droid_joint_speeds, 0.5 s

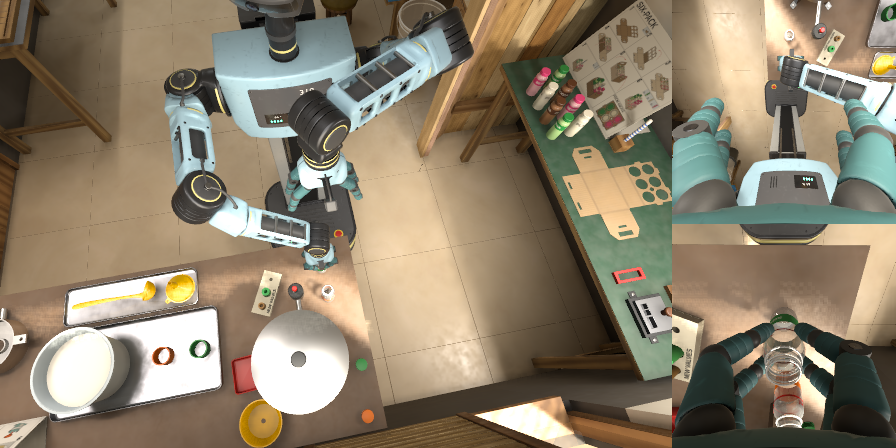R joints 94 4 -129 87 -82 52 169, 422 1 89, 0 0 -100, -1 100 0, 18, tips 19 -16 130, 19 18 130, -19 17 131, -19 -19 131. L joints 144 13 -111 78 -38 97 -31, 411 26 547, 0 0 -100, 0 -100 0, 112, tips 19 66 131, 19 -66 131, -19 -66 131, -19 66 131. Torso joints 764. Base. Camera 724 -12 1192, -35 7 -93, 19 98 0

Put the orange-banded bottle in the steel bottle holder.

[0.19, 0.13, 0.08, 0.20, 0.08, 0.10, 0.02, 0.98, 0.000, 0.000, 0.000, 0.000, 0.000, 0.000, 0.000, 0.000, 0.000, 0.000, 0.000, 0.000, 0.00, 0.00, 0.00, 0.00, 0.00, 0.00, 0.00, 0.00, 0.000, 0.000, 0.000, 0.000, 0.000, 0.000, 0.000, 0.000, 0.000, 0.000, 0.000, 0.000, 0.000, 0.000, 0.000, 0.000]
